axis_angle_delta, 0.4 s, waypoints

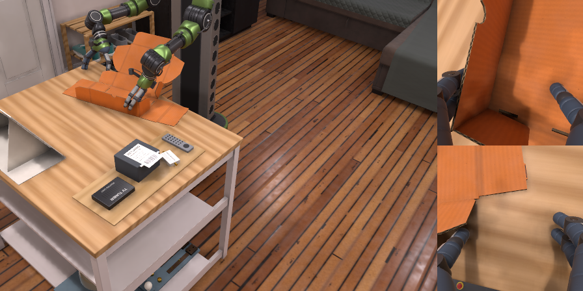R 464 -246 26, 54 1 -84, 1 -100 0, 110, tips 0 -64 146, 12 63 147, -12 63 147. L 635 75 39, 35 -37 -86, -93 -17 -31, 101, tips 0 63 145, 12 -55 147, -12 -56 146. Base. Camera 1905 957 1051, -73 -28 -63, -40 91 6

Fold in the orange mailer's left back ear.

right position: 5.9 0.8 0.8; rotation: 0.02 1.00 -0.06 13.1; gripper: 11.0; thumb: 0.0 0.0 0.0; index: 0.0 0.0 0.0; middle: 0.0 -0.1 0.0
left position: 0.2 0.1 -1.1; rotation: 0.31 -0.95 0.10 2.6; gripper: 9.9; thumb: 0.0 -0.3 0.1; index: 0.0 -0.1 0.0; middle: 0.0 0.0 0.0
base: 0.0 0.0 0.0
